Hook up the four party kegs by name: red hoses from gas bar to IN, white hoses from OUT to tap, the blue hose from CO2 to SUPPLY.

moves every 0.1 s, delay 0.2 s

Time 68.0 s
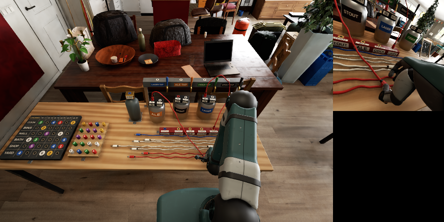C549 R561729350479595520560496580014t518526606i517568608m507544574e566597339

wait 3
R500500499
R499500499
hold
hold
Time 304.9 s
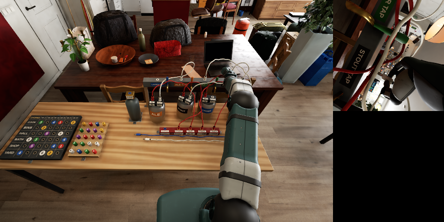C549 R613652468578530555444494583001t519535605i518558607m507545563e567597339

Rt500512494i504485490
Rt500509496i503488492
hold
Rm500500501
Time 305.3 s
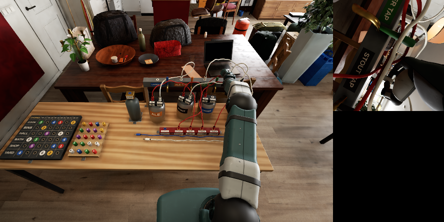C549 R613654468578530555444494582003t518534606i518558608m507546561e566598339

hold
R500501500
R501504500
R501507500
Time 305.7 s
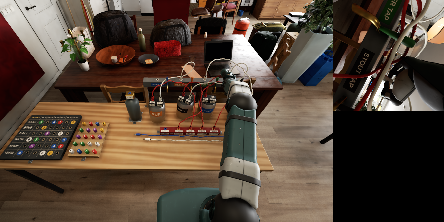C549 R613654468578530555444494582003t517533606i519558607m507546562e566598339

R501510500
R500511499501500498500
R499509498502499495500
R498506497504499492500
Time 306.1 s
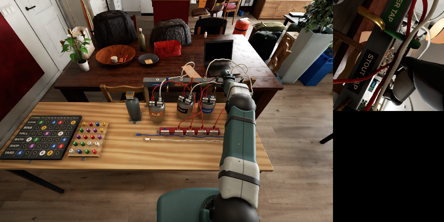C549 R613657468578529555444494582003t517533606i519558607m507546562e567601340

R498509498503499494500
R500513499t502513493i503486492m500499501
R501512500t503517490i503483490
Rt503519489i504481489
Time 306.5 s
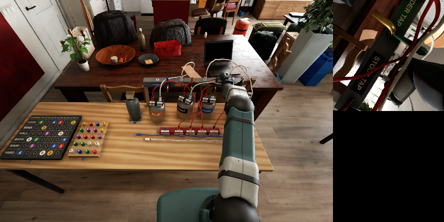C549 R613659468579521557442495581003t517534606i518558607m507546562e567603341

Rt504521487i505479487
Rt504523485i504477484
Rt504524485i505477484
R500502500t504517491i504484490m500499503
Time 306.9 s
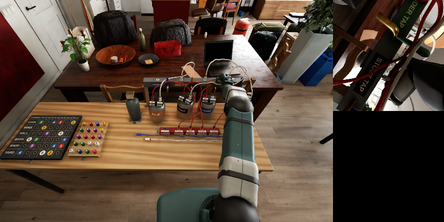C549 R613660468579521557442495581002t516534605i518558607m507545563e567604341

R500499500499500500500t502504499i500497497m500498507
R500496500497500502500t501495502i499506500m500499507
R501493500495501504500t501494502i499506500m500500506
R501488501494501505500t500494502i499506500m499501506
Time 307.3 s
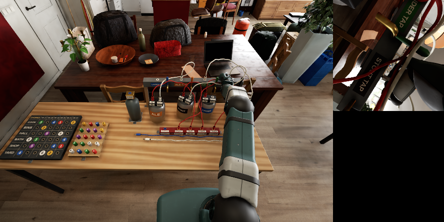C549 R612660467579523557442496582003t517533606i518560607m507543569e566602340

R501485500494501505500t500497499i499503500
R501488501494501505500t500500499i500501500
R501492501494501505500i500499500m500500501
hold
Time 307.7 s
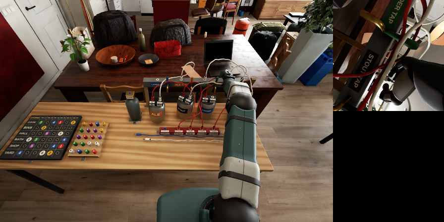C549 R613655468577535553444499583011t517528607i517566608m506544574e566598339

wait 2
Rt500501500i500499500
Rt500504500i500495500
R500501500
Rt500504500i501495500
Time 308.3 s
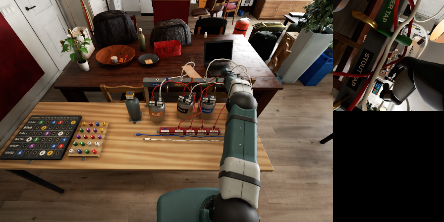C549 R613654468577537552444500583010t517529607i518565608m506544574e566597339

R500501500i501495500
Rt500502500i501495500
Rt500497500i500495500
Ri500495500
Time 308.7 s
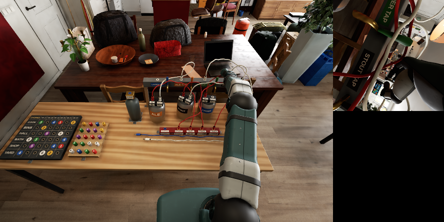C549 R613655468577537552444500583002t517534607i519559608m506544574e566598339

Ri500495500
Ri501495499
R500501500i501495499
R500503500t500503499i500497498
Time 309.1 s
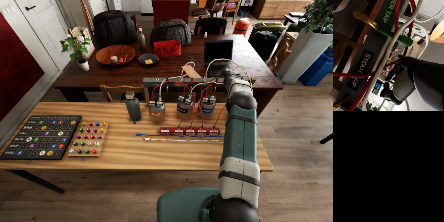C549 R613655468577537552444500583002t517531607i519553608m506544574e566598339

R501506499t501512495i502491494m500500498
R501510499t503520490i504484488m500500497
R501515500t504526484i506478481m500500497
R501522500t504525484m500500497
